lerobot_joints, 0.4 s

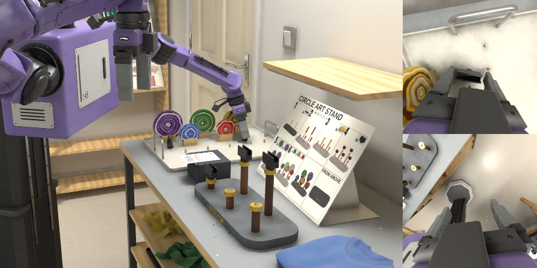R joints 153 70 61 128 78 130 -170, 336 -255 429, 0 0 -100, 0 -100 0, 94. L joints 58 78 85 45 -44 -54 -15, 415 745 39, 27 7 -96, 25 -97 0, 70. Torso joints 815. Base. Camera 707 -1243 665, -22 93 -30, 97 23 0
{"right_j1.pos": 153.5, "right_j2.pos": 70.2, "right_j3.pos": 61.4, "right_j4.pos": 127.7, "right_j5.pos": 78.4, "right_j6.pos": 129.8, "right_j7.pos": -170.4, "right_grip.pos": 100, "left_j1.pos": 58.5, "left_j2.pos": 78.4, "left_j3.pos": 85.4, "left_j4.pos": 45.4, "left_j5.pos": -44.3, "left_j6.pos": -54.5, "left_j7.pos": -15.0, "left_grip.pos": 75, "t1.pos": 815.5, "forward.pos": 0.0, "left.pos": 0.0, "turn_left.pos": 0.0}

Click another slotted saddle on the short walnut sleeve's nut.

{"right_j1.pos": 153.4, "right_j2.pos": 70.0, "right_j3.pos": 61.5, "right_j4.pos": 127.6, "right_j5.pos": 78.4, "right_j6.pos": 129.7, "right_j7.pos": -170.3, "right_grip.pos": 100, "left_j1.pos": 58.0, "left_j2.pos": 77.7, "left_j3.pos": 85.3, "left_j4.pos": 44.5, "left_j5.pos": -43.6, "left_j6.pos": -54.1, "left_j7.pos": -15.7, "left_grip.pos": 32, "t1.pos": 815.5, "forward.pos": 0.0, "left.pos": 0.0, "turn_left.pos": 0.0}
